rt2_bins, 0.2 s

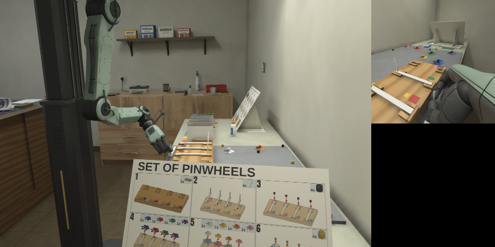R 331 100 41, 58 1 -82, 12 -99 7, 0, tips 22 45 129, 25 64 131, 8 53 90, -14 49 80. Base. Camera 476 -1281 498, -5 97 -22, 100 5 -2

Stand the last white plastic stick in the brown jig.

0 128 128 128 128 128 128 255 129 132 126 129 124 125 128 127 126 128 129 125 128 128 128
